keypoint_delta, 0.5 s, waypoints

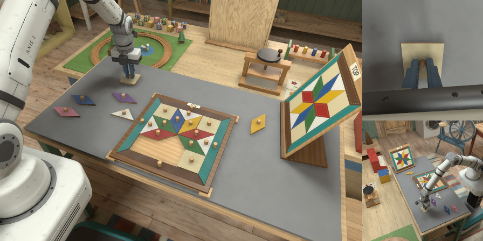R -214 640 879, 0 100 0, 98 0 -20, 12. Camera 680, 0 72 69, 100 -1 0

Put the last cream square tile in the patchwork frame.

R520453420506500501495500502
